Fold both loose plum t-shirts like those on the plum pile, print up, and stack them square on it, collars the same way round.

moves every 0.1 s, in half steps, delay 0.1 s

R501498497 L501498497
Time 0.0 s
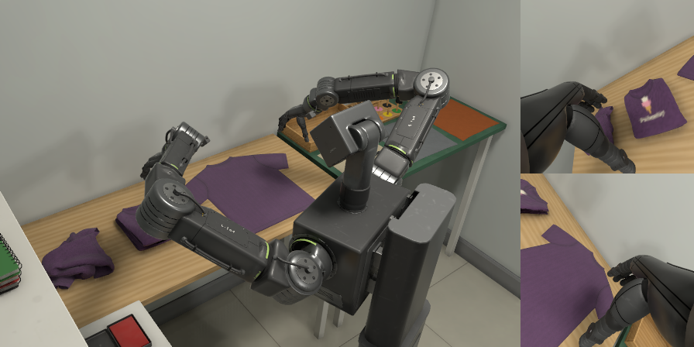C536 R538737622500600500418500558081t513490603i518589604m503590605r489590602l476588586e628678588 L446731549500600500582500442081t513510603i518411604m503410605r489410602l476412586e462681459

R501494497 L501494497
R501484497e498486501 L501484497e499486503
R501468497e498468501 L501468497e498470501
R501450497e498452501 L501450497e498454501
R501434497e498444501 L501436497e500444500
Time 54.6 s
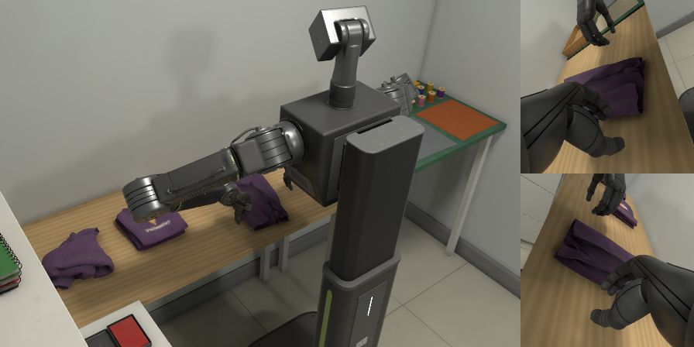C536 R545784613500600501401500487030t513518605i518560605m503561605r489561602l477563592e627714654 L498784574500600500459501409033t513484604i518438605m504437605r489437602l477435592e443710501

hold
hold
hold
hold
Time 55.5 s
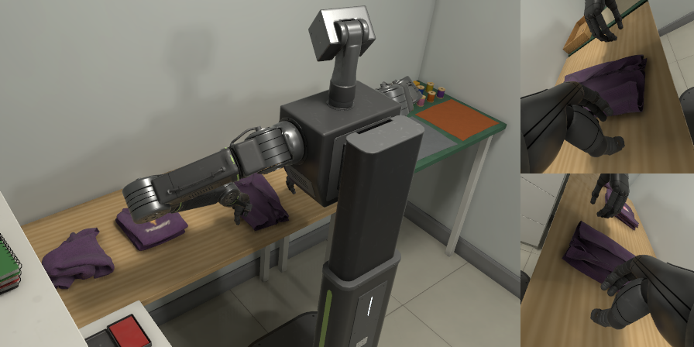C536 R546785610497600500401497486028t513519605i518559605m503559605r489560602l477562592e629715653 L498785575500600499462500408032t513483604i518438605m504438605r489438602l477436592e444710502

R487502455493480521500t500506499i500497500m500498500r500498500l500498500e497514495 L535504512501482502500t500493499i500503500m500502500r500502500l500502500
R487504455492478524500t501513497i500493499m500496499r500497500l500497500e495516494 L537506513500482500500t501485496i500508498m500505498r500503500l500503500
R485506456492478524500t500503500i500498500m500499500 L535508512500480500500t500498500i500501500m500501500r500502500e508540530
R485508456490476525500t501510497i500494498m500496499r500497500l500497500 L532510511500480500500t501491498i500506499m500504499r500502500l500503500
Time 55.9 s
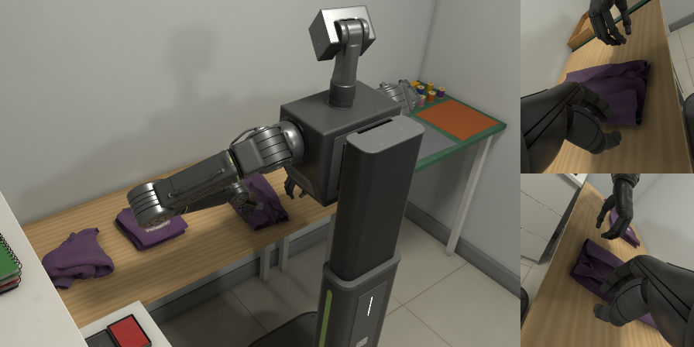C536 R543785603486599495404485476014t513529603i518554605m503556605r489558602l477559592e628718652 L504786577500600500471499404016t513472603i518444604m504442604r489441602l476439592e445717505

R484510459491476527500t500497501i500500501m500499500 L529510508500480500500t499508502i500498501m500500501
R483512461491476527500t500495501i500501500m500498500 L526512507501480502500t500499500i500501500r500502500l500502500
R482514464492480524500t500498501i500501500m500501500 L521514507501480502500t499507502i500498501m500500501
R482518469492486520500t499496501i500501500r500499500l500499500 L518518505503482501500t500503501m500501500
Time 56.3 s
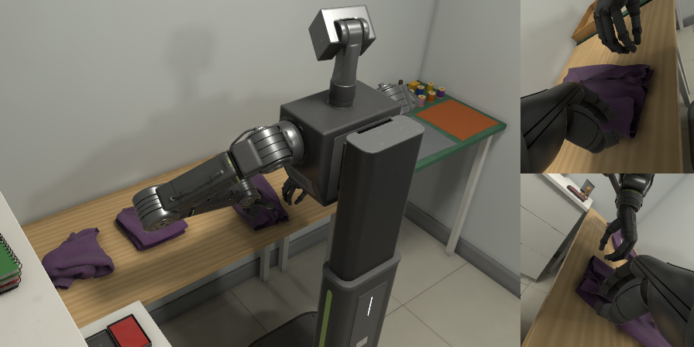C536 R540787597473595487411470465014t513527604i518554605m503554605r489555602l477557592e628721650 L508788578499600499481499402017t513474603i518445605m504443605r489443602l476441592e447723509

R484524472494490516500m500500501 L515522504500484500500
R485530474495494513500i500500501m500499501 L512528501500488500500r500501500l501501500
R487532478497496512500t500504499i500499500m500499500 L509530500500488500500i500501500m500501500
R489532481496496511500t500499500 L506530499500490500500
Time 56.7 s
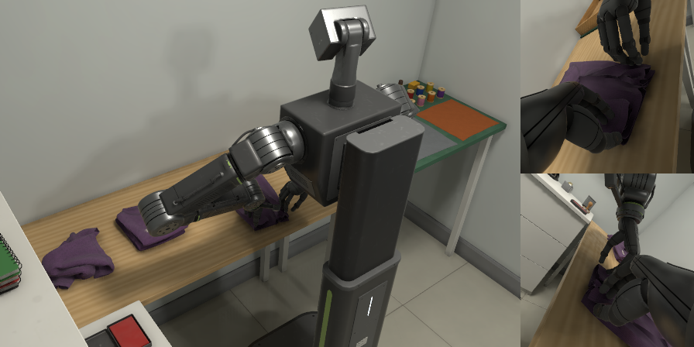C536 R536791593466592483416462461016t512525604i518554605m503555606r489554602l476556592e627727647 L510791579499600500490500401020t513477604i518444605m504444605r489444602l477442592e449728511

R494522487m500499500 L504522500
hold
R500506496501500502500i500501500
hold
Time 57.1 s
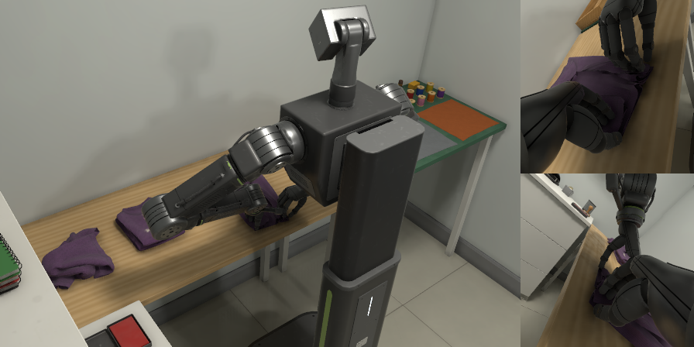C536 R535794591463591481418458460016t512525604i518553605m503554606r489554602l476556592e627732644 L511795579499600500493500400019t513477604i518445605m504444605r489444602l477442592e451731511

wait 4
L501502497
hold
L502504499
hold
